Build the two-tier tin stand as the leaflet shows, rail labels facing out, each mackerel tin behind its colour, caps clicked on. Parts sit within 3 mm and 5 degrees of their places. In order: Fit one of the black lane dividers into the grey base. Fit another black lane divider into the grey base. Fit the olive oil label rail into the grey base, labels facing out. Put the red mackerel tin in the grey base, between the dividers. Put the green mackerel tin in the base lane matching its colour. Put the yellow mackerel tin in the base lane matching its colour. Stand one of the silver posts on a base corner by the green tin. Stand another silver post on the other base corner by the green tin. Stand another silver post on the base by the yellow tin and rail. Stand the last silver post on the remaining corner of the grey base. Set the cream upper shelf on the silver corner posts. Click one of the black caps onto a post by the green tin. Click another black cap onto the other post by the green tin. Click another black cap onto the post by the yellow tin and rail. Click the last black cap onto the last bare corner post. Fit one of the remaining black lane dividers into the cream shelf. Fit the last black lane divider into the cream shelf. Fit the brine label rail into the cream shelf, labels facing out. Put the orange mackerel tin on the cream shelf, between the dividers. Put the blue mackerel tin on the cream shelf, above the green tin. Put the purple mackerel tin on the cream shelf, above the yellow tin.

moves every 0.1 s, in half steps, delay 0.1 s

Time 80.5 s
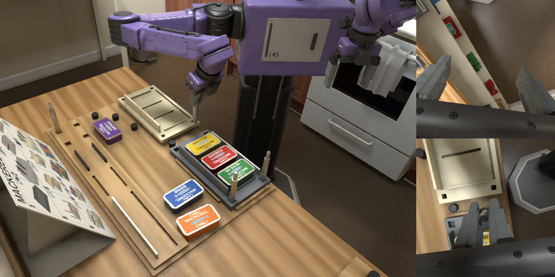C542 R497654464476593529576499565015e441612497 L600627452500600500600500505094e677566486

R547542480
hold
hold
hold
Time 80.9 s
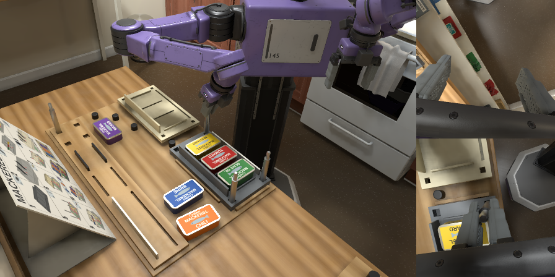C542 R505660460476593529576500565015e445613486 L600627452500600500600500505094e677567486

hold
hold
hold
R500502500499500503500
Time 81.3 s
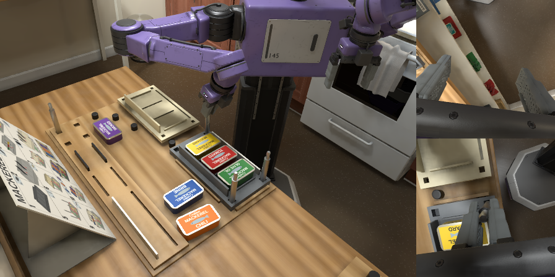C542 R505661460476593529576499565015e445614486 L600627452500600500600500505094e677567486

R500506500
R500508500
R500510500
R501512502
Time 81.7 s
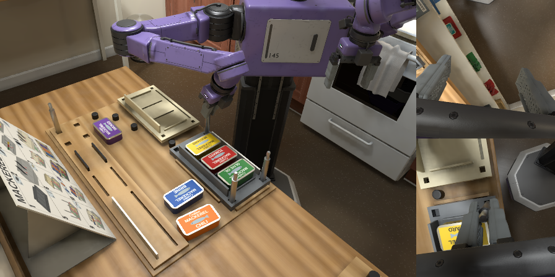C542 R505661460475593528576500565015e446614485 L600627452500600500600500505094e677567486

R500512500
R500512500
R500512500
R500514500
